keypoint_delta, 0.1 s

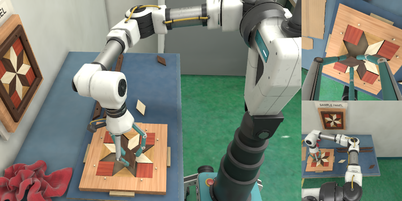R -86 741 498, 10 99 -8, 20 6 98, 40, tips 0 -27 198, 22 12 199, -24 13 199. Base. Camera 799, -1 70 72, 100 2 0

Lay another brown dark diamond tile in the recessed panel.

R501505490504500511497499482t500505499i493497499m509495498 B500500500
